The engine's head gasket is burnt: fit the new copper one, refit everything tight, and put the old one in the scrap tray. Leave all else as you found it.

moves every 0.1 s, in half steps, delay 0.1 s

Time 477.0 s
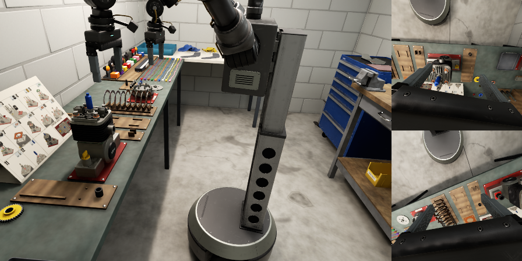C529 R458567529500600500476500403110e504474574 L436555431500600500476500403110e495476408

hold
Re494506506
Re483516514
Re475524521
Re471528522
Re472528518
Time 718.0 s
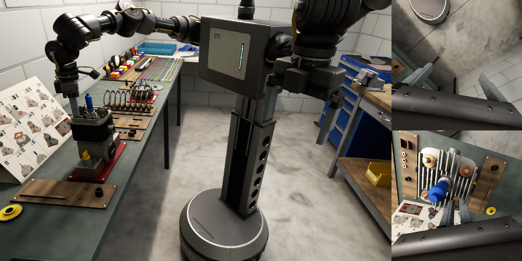C529 R398597446500600500540500408014e437521495 L550555356500600500563500422110e604476389

R500500500500500500507
hold
hold
R500496500
R500480500500498500500
R501458502500492500500
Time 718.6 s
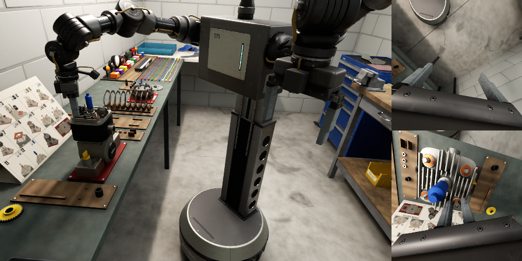C529 R398596446500600500540500408021e437521495 L550555356500600500563500422110e604476389

R502432512498468501500
R504412526500444500500e496418539
R508410556500424500500e477396579
R513424584500416500500e466398610
R516452608499414498500e455414639
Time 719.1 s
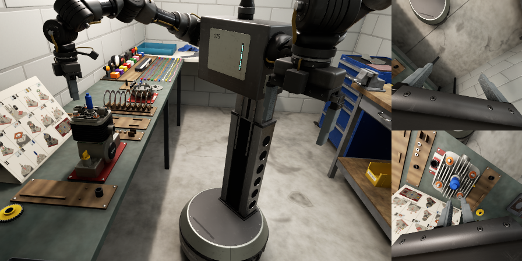C529 R398580451500600500567500426021e436506502 L550555356500600500563500422110e604476389

R517478623499412498500e459434644
R520494626500412500500
R520500626500412500500
R521502623502412499500e477484630
R521508623502414499500
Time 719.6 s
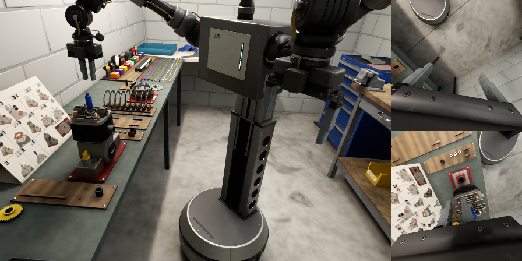C529 R402574480499600499600501492021e426489537 L550555357500600500563500422110e604476389

R520526618502414499500
R515548611502412499503e480528607
R512576587502412499500e470556581
R507600561502412499500e465574554
R504616532502412499500e464582524
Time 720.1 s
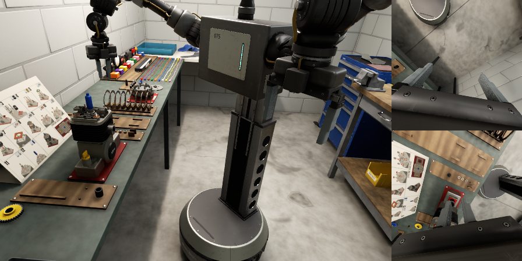C529 R406582507499600500579501562024e421494565 L550555357500600500563500422110e604476389

R502624514500412500500e465588503
R501624502500414500500e467596494
R500626500500418500500e471596488
R500626500500446500500e476600485
R500626500e482596483
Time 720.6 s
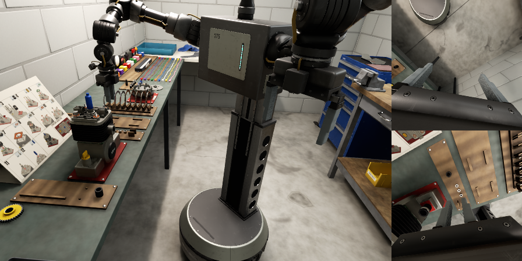C529 R407612511500600500517500599024e412516566 L550555356500600500563500422110e604476389

R501624502e487584481
R500614500498500501500e493584485
R500592500e496574493
R502566499e498556494
R500534500e498528494
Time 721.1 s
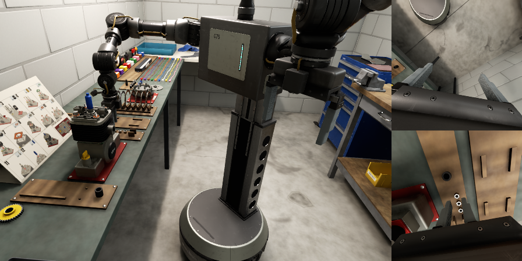C529 R407641512501600500506500600024e410538562 L550555356500600500563500422110e604476389

hold
R500500500
hold
hold
R500514500
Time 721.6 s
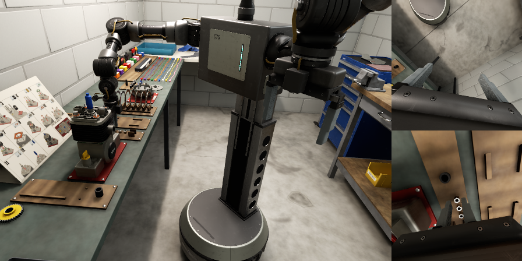C529 R407646512500600500507500600024e410541562 L550555356500600500563500422110e604476389

R500526500500502500500
R502532499
R500524500
R500514500
hold
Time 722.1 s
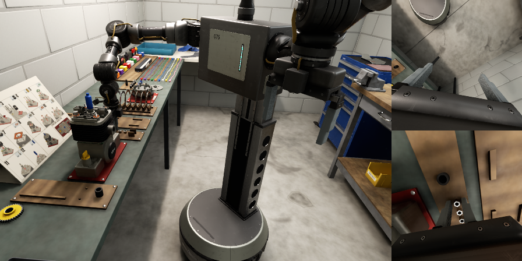C529 R407651512500600500507500600024e410545561 L550555356500600500563500422110e604476389

R501500502
R501500502500500500476
hold
R500500500
hold
